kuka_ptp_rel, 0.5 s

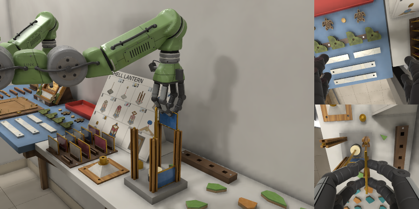R joints 5 13 62 39 116 153 98, 583 -246 247, 0 0 -100, 98 21 0, 0, tips 18 -8 146, 18 7 146, -18 7 146, -18 -8 146. L joints 36 -36 89 65 72 -162 126, 360 401 223, 0 0 -100, 0 -100 0, 126, tips 18 74 147, 18 -74 147, -18 -74 147, -18 74 147. Torso joints 840. Base. Camera 112 -1048 561, 45 84 -30, 88 -47 1

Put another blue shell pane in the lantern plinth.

R: PTP_REL {A1 -0.03, A2 -0.26, A3 -0.44, A4 0.06, A5 1.37, A6 -1.62, A7 1.40}
L: PTP_REL {A1 -0.01, A2 -0.04, A3 0.30, A4 -0.23, A5 0.11, A6 -0.12, A7 0.12}
SET_torso({t1 -1.0})
